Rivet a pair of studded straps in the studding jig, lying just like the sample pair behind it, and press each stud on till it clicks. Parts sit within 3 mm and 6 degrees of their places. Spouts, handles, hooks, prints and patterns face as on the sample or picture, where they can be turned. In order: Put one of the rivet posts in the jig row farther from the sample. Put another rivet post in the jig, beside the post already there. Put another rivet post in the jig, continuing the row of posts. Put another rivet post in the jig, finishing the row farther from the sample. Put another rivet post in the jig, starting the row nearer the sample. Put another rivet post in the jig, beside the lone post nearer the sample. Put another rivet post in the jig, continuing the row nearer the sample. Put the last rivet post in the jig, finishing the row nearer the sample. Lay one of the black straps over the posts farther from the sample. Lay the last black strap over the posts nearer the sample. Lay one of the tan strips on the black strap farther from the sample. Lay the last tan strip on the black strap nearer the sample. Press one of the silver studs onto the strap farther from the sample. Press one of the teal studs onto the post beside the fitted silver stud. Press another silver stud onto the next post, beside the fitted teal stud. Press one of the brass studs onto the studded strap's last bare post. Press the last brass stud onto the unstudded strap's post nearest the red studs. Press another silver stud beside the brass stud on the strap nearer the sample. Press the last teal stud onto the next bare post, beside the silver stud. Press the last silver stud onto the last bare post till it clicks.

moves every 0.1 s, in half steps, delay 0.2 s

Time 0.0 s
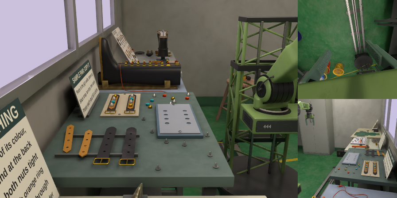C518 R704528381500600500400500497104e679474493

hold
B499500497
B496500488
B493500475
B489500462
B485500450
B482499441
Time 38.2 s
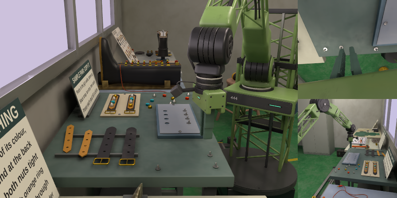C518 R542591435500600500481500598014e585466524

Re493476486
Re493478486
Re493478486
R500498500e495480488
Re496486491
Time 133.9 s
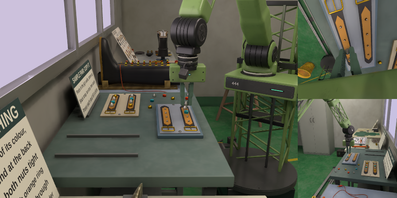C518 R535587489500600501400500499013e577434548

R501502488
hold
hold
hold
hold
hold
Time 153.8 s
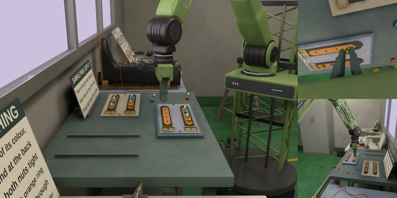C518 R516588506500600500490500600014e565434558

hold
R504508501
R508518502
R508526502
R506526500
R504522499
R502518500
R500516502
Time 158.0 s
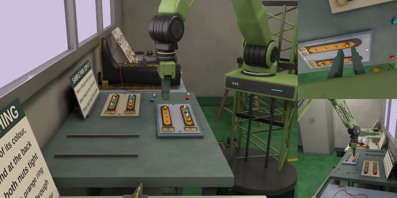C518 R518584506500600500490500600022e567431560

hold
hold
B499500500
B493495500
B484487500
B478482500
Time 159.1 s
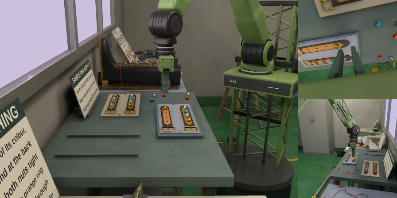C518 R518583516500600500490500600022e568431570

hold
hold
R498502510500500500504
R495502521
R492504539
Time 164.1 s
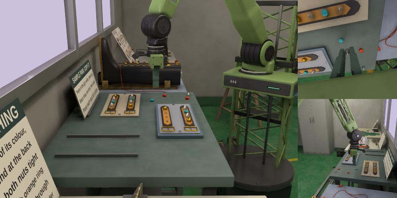C518 R510587540500600500490500600014e561428582

R513500392
R513500392
R514500396
R512502404
R510504420
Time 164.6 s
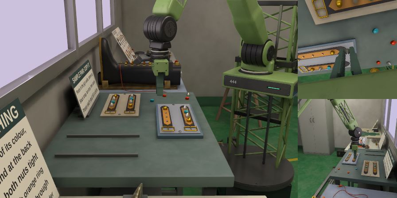C518 R514587514500600500490500600014e565435566

R507504438
R504504458
R502504474
hold
R500502498
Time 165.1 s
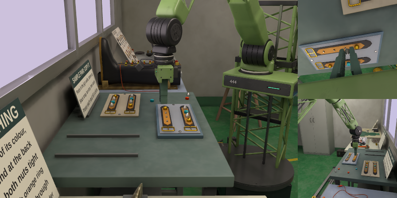C518 R516588496500600500490500600014e566440557

R500500500
hold
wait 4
R504508501
R508518502
R508526502
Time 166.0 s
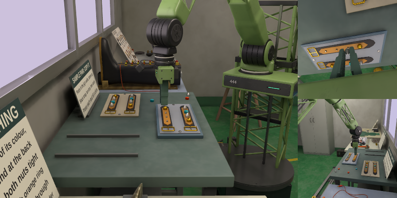C518 R516588496500600500490500600014e566440557

R506528501
R502524500
R500516498
R500514500
R500514500
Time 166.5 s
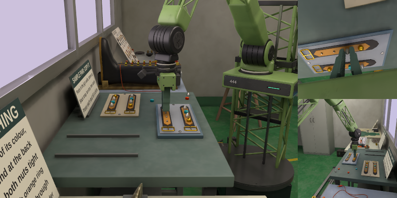C518 R518594496500600500490500600014e565443554

R500514500
R500518500
R500518500
hold
R500514500
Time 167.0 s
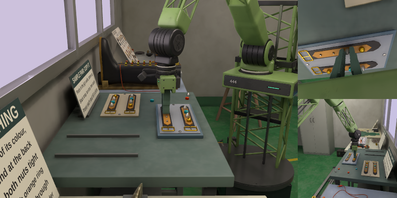C518 R518596496500600500490500600014e564444554

R500510500
R500508500
hold
hold
R500504500
R500498502
R500494502
R500492500
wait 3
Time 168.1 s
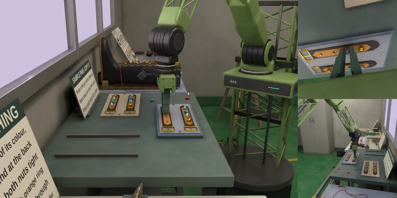C518 R518594496500600500490500600014e565443554

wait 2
R500506500
R500512500
R500516500
R500516500
R500524500
R500530500
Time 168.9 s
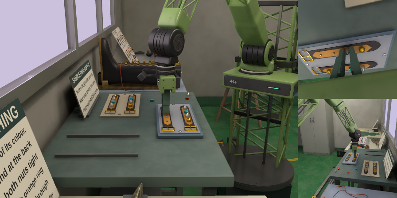C518 R517596496500600500490500600014e564444554

R500534500
R500534500
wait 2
R500526500
R500516500
R500510500
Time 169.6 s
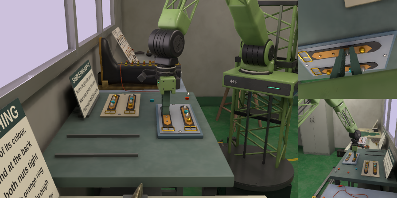C518 R517596496500600500490500600014e564444553

R500504500
R500502500
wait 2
R502498500
R500496500
R500494500
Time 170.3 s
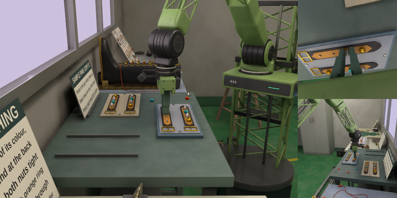C518 R518596496500600500490500600014e564444554

R500494500
hold
R500498500
hold
hold
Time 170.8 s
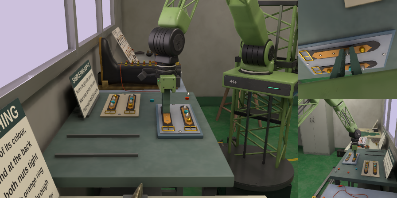C518 R518595496500600500490500600014e565443554

hold
R500502500
R500504500500500500510
R500504500500500500507
hold
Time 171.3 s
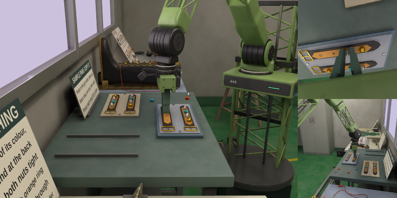C518 R518596496500600500490500600018e564443554

hold
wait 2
R500490500
R500478502500500500505
R499468506
R497466514
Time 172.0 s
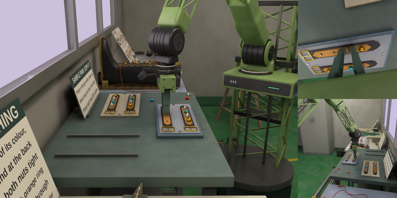C518 R518593497500600500490500600025e565442555

R491478537
R485492560
R480500582
R476498595
R474500603
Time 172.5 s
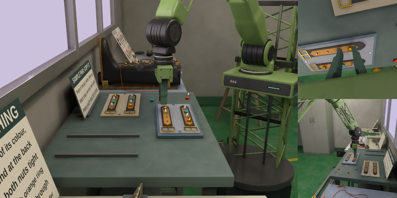C518 R514589511500600500490500600026e564437564

R475500601
R478500596
R478504587
R482506572
R486506556
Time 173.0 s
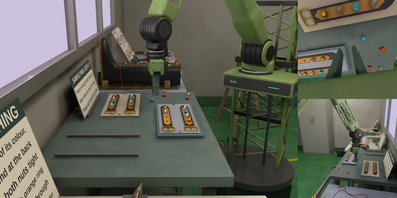C518 R508589534500600500490500600026e559431578

R492506539
R494508523
hold
hold
hold
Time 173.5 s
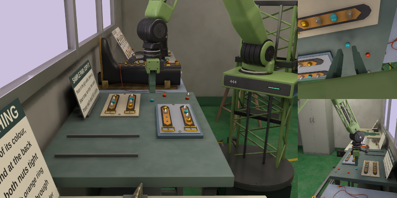C518 R506591544500600500490500600026e556431583

R500500500
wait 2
R500510500
R500522500
R500536500
R502542500
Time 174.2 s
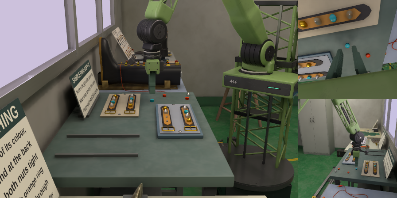C518 R506593544500600500490500600026e555432582

R500538500
R500524500
R500510500
R500506500
hold
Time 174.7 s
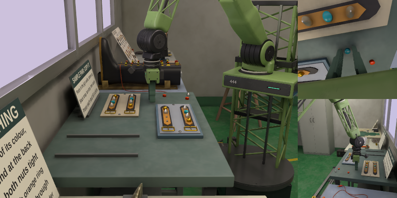C518 R506600544500600500490500600026e551436579

hold
R500500500500500500474
hold
hold
hold
hold
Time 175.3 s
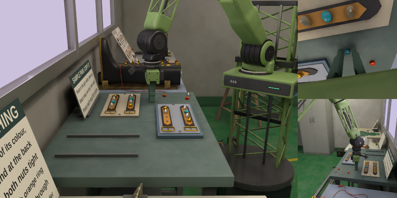C518 R506601544500600500490500600015e550437578

hold
hold
hold
R500490500
R500476500
R501454496
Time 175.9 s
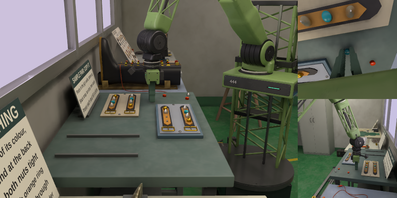C518 R506600544500600500490500600014e551436579

R503442488
R508446467
R510462445
R512480420
R517492405
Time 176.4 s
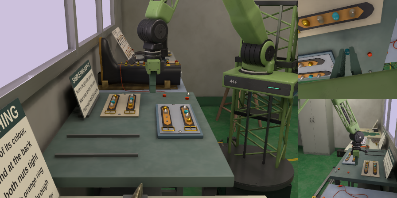C518 R507588537500600500490500600014e558430580

R519500398
R517500397
R517502397
R517502399
R515500405
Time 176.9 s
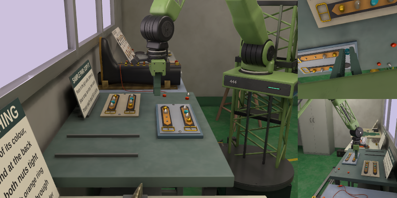C518 R512587511500600501490500600014e563436565

R515502413
R514504427
R510504443
R505504464
R503504478
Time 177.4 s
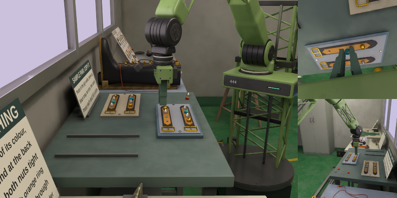C518 R516588491500600500490500599014e566443554

R502502490
hold
hold
hold
hold
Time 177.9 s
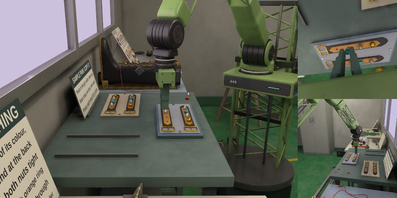C518 R516588487500600500490500600014e567444552

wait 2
R504510499
R510520500
R510528500
R506528501
R502526500
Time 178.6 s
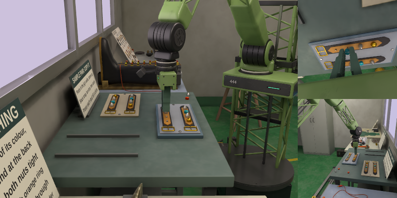C518 R518592487500600500490500600014e566445550

R500518500
R500514500
R500516500
R500522500
R500530500
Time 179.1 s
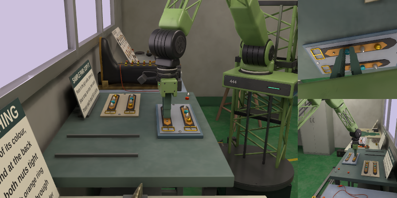C518 R518596487500600500490500600014e565447549

R500534500
R500536502
hold
R500534500
R500528500
R500518500
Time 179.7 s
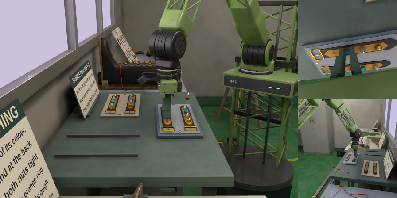C518 R518596487500600500490500600014e565448548

R500510500
R500504500
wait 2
R500500500
R500496500
R500494500
R500492500
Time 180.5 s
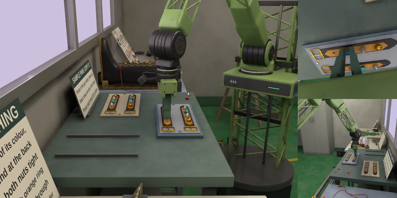C518 R518596487500600500490500600014e565447549

hold
hold
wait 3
R500504500
R500506500500500500510
R500504500500500500508
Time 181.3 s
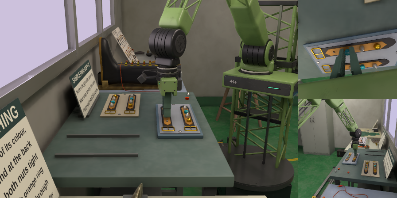C518 R518595487500600500490500600014e565447549

hold
hold
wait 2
R500494500
R500486500
R500484500
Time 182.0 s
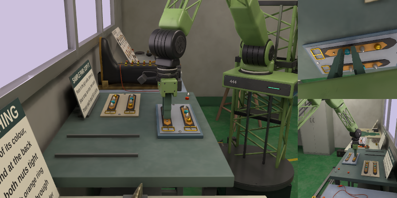C518 R518595487500600500490500600022e565447549

R500486500
hold
hold
hold
R500500500500500500478
